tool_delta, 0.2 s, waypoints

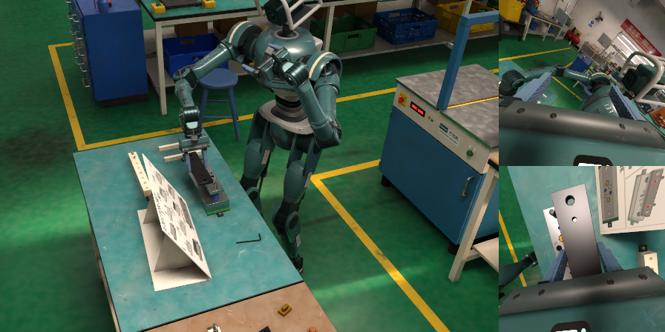R -159 1214 1663, 12 95 -29, -92 0 -39, 56. L 58 759 1684, -56 11 82, 72 -41 55, 110. Base. Camera 1367, 2 59 81, 100 -4 0

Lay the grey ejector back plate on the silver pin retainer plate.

R500473498500500500490 L500501500500500500500 B500500500
